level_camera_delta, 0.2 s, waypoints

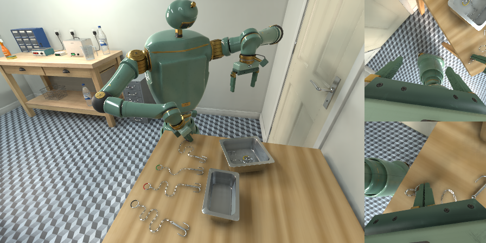R 11 570 681, 39 89 21, 48 0 -88, 2. L 278 358 806, 0 100 0, -92 0 -39, 110. Camera 585, -3 56 83, 100 5 0

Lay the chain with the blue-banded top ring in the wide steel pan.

R500502499500500500499 L500500499
